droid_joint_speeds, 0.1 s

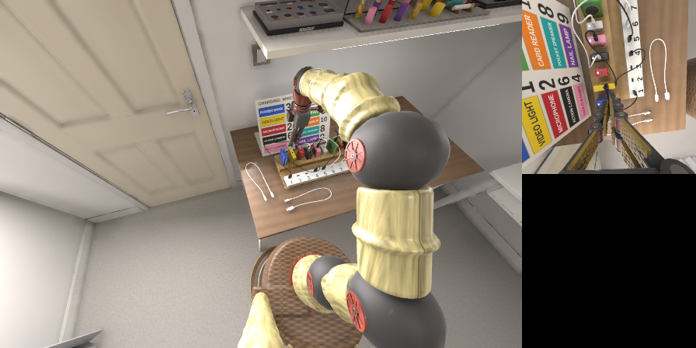R joints -5 -7 51 71 0 65 -95, 581 46 211, 0 -1 -100, -98 -18 0, 1. Torso joints 120. Base. Camera 44 192 816, 51 0 -86, 1 -100 0

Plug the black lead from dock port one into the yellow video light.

[-0.14, -0.16, 0.02, 0.14, 0.00, 0.01, -0.12, 1.00, 0.000, 0.000, 0.000, 0.00]
